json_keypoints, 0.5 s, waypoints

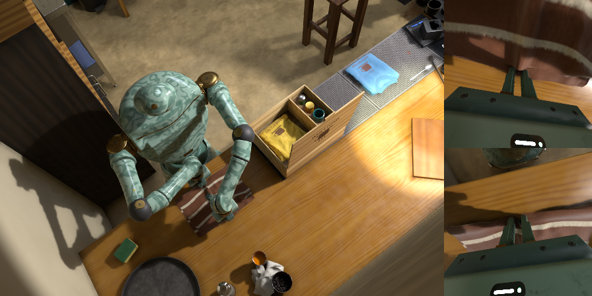R 351 -43 14, 2 0 -100, 1 100 0, 14. L 557 -43 14, 0 0 -100, 0 100 0, 14. Base. Camera 1050 -140 1650, -43 15 -89, 59 79 -15
{"right": {"points": [348.4, -43.2, 133.9, 350.9, -60.5, 13.9, 351.1, -26.0, 13.9]}, "left": {"points": [556.2, -42.6, 133.6, 556.7, -25.8, 13.6, 556.7, -59.4, 13.6]}, "base": [0.0, 0.0, 0.000]}

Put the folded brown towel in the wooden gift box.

{"right": {"points": [348.9, -43.3, 130.5, 351.3, -57.1, 10.5, 351.5, -29.6, 10.5]}, "left": {"points": [556.6, -42.7, 129.5, 557.0, -28.9, 9.6, 557.0, -55.5, 9.5]}}
